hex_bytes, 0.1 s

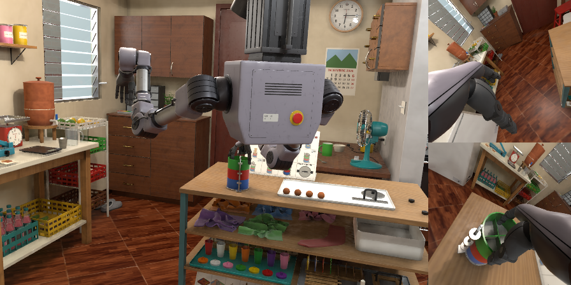R 156 428 1894, 0 100 -2, -84 1 54, 90, tips 12 5 126, 25 94 126, 5 126 121, -11 40 66, -27 38 60. L -375 143 1733, 0 100 0, 26 0 -96, 96, tips 15 12 123, 26 -105 124, 5 -106 125, -16 -106 122, -40 -102 103. Base. Camera 1357, 1 18 98, 100 -4 0

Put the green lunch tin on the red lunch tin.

80080080080080080000082D7AF7ED8008008008008237E4800800800800800800800800800800800800000800800800800800800800800800800800800800800800800800800
